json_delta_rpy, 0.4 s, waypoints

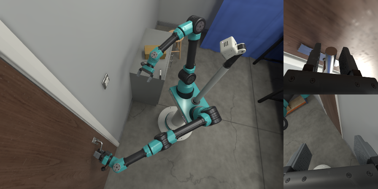R 464 -238 366, 69 50 -52, 55 -83 -8, 94. L 980 162 185, 67 -74 7, 29 35 89, 42. Camera 705 349 1320, -17 -42 -89, -94 35 1

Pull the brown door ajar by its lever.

{"right": {"position": {"x": 0.1, "y": 0.0, "z": 0.0}}, "left": {"position": {"x": -12.5, "y": 1.4, "z": 1.0}, "rotation": {"roll": -1.2, "pitch": -2.0, "yaw": 0.9}}}
